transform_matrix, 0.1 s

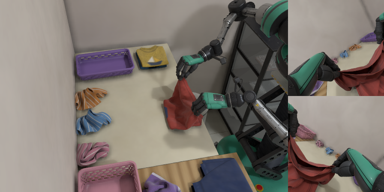R 514 -190 905, 52 19 -83, 83 12 55, 0, tips 14 38 126, 20 52 126, 3 51 127, -13 47 122, -28 49 109. L 518 21 910, 51 -23 -83, -82 14 -55, 0, tips 14 -39 125, 20 -51 126, 4 -51 126, -12 -47 122, -27 -49 109. Base. Camera 900 777 1772, -15 -70 -69, -98 20 0
right matrix: -0.206 0.829 0.521 0.514 0.974 0.120 0.194 -0.190 0.098 0.547 -0.831 0.905; gripper: 0.000; thumb: 0.014 0.038 0.126; index: 0.020 0.052 0.126; middle: 0.003 0.051 0.127; ring: -0.013 0.047 0.122; little: -0.028 0.049 0.109
left matrix: -0.246 -0.821 0.515 0.518 -0.963 0.145 -0.229 0.021 0.113 -0.552 -0.826 0.910; gripper: 0.000; thumb: 0.014 -0.039 0.125; index: 0.020 -0.051 0.126; middle: 0.004 -0.051 0.126; ring: -0.012 -0.047 0.122; little: -0.027 -0.049 0.109
base: 0.000 0.000 0.000

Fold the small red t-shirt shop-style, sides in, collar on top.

right matrix: -0.201 0.852 0.483 0.521 0.974 0.120 0.195 -0.191 0.108 0.509 -0.854 0.911; thumb: 0.017 0.062 0.117; index: 0.020 0.039 0.121; middle: 0.004 0.043 0.123; ring: -0.013 0.048 0.122; little: -0.028 0.050 0.109
left matrix: -0.240 -0.845 0.477 0.524 -0.963 0.145 -0.228 0.021 0.124 -0.514 -0.849 0.915; thumb: 0.018 -0.071 0.111; index: 0.020 -0.033 0.118; middle: 0.005 -0.042 0.121
